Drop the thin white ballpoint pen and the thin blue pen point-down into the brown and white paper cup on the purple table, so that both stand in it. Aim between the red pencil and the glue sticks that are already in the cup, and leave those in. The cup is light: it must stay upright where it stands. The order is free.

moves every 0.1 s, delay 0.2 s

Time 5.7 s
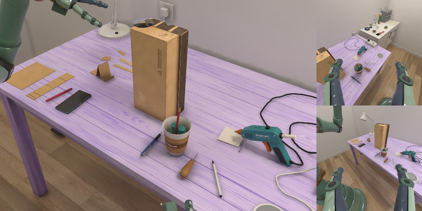C537 R496600328480534592598501521083t500451596i500549597e463618253 L467572434590545498498501400083t500550596i500451597e397607438

R499499499 L499499499
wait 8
L499501499t500499500i500501500
L500508500500498501500t500491499i500511497
L502517502499495502500t500488496i500512496
L505529504498491503500t500489494i500512493
L507540505497488505500t500491492i500512490
L508549506497486506500t500487491i500511491
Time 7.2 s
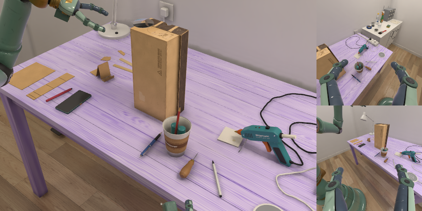C537 R496600328480534592598501521083t500451596i500549597e463618253 L468580435588547505506499400064t500538593i500463594e395611436

L509554508496485506500t500489493i500510494
L509557508496484506500t500491496i500510497
L510558508496484507500t500492498i500510499e490511491
L510557508496484507500t500492500i500505500
L510557509496483507500t500495500i500503500
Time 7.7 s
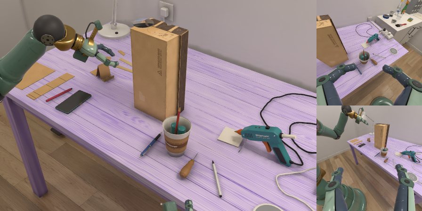C537 R496600328480534592598501521083t500451596i500549597e463618253 L474610440577559525534495406033t500523585i500479585e389621430

L510558509496483507500t500495498i500506497
L510558509497484507500t500501500i500502500
L510557509497484506500t500499500e516513495
L510557509496484506500t500497499i500509497e520515493
L510556509496484507500t500499500i500501500e524519489
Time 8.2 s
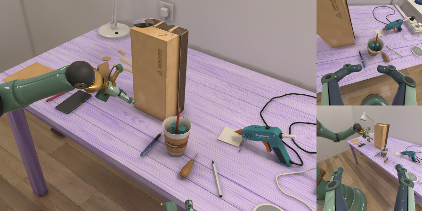C537 R496600328480534592598501521083t500450596i500549597e463618253 L480643445558570542562495422023t500518584i500484584e394628427

L510555509496485506500i500498501e527521485
L509553508497486506500i500495502e527519484
L508551507497488505500e527517484
L507546507498492503500e524513485
L505540506499495502500e520509488
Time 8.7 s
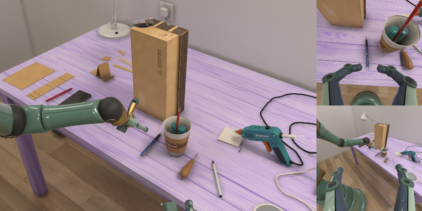C537 R496600328480534592598501521083t500450596i500549597e463618253 L486673450537579550581499442022t500517584i500484585e407638419

L502529504
L501518503500499500500
L500508501
L499502500
hold
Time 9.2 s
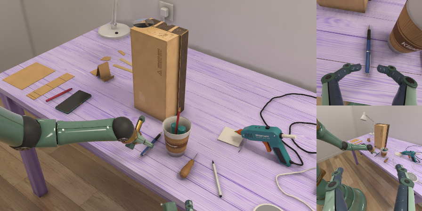C537 R496600328480534592598501521083t500450596i500549597e463618253 L487688453533580551584500446022t500517584i500484585e413641414

hold
hold
hold
hold
L499498499
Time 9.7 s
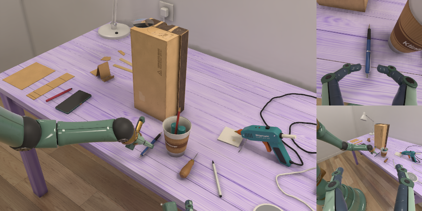C537 R496600328480534592598501521083t500450596i500549597e463618253 L487688453533580551584500446022t500517584i500484585e413641414

hold
hold
hold
L499505502497500502500
L500512504495500503500
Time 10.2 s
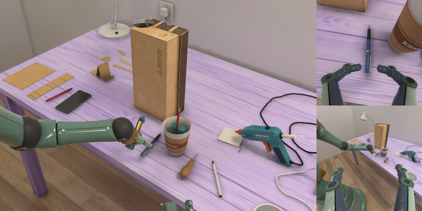C537 R496600328480534592598501521083t500450596i500549597e463618253 L487687453533580551584500446022t500517584i500484585e413641414

L502516505494500504500
L502517505494500504500
L501515503496500503500
L499512501498500501500t500494500i500505500
L499509500499500500500
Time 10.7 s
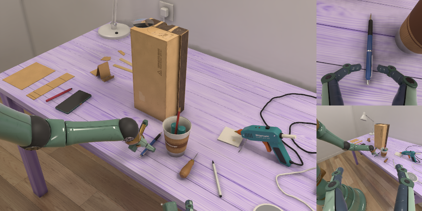C537 R496600328480534592598501521083t500450596i500549597e463618253 L488696455527586543584500446022t500517584i500484585e420640414

L499507500i500505500
L499504499t500497500i500505500
Li500505500
hold
Lt500502500i500500501
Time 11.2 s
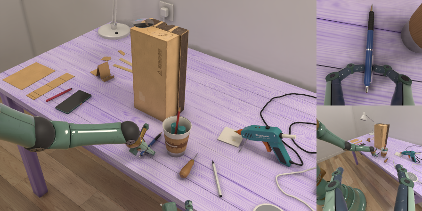C537 R496600327480534592598501521083t500450596i500549597e463618253 L488699455527587542584500446010t500510584i500489584e422640413

Lt500498499i500505498
Lt500495497i500510495
L499500500t500492496i500512492
L499494500i500511493
L499486500t500492496i500512493
